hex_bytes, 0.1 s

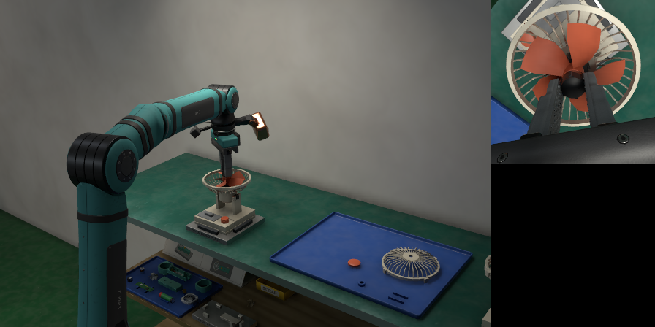R -93 681 1619, 0 100 0, -37 0 93, 24. Camera 863, -2 38 93, 100 5 0

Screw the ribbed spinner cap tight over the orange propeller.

8008008007FF800A97E35
